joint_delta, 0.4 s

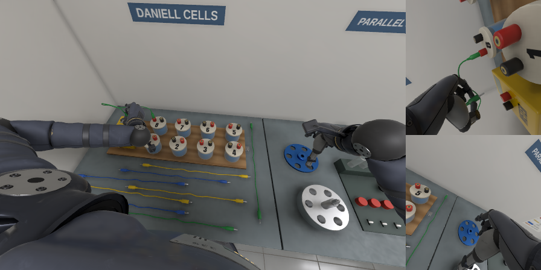R joints 40 44 -35 130 37 -101 51, 481 -200 228, 0 0 -100, 100 0 0, 72, tips 15 -12 123, 15 106 124, 6 44 74, -10 40 67, -21 39 60. L joints 40 76 -78 122 -14 -94 36, 437 507 164, 4 95 -30, -100 4 0, 2, tips 18 -34 106, 18 -57 108, 7 -45 63, -10 -43 56, -22 -42 51. Torso joints 791. Base. Camera 119 26 644, 56 21 -80, 35 -94 0

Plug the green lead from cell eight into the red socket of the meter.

R500500500501500500500499t500500500i500500500m500500500r500500500l500500500 L460517473474439517542498t501497499i501504499m500501502r500501501l500500500 B500500500
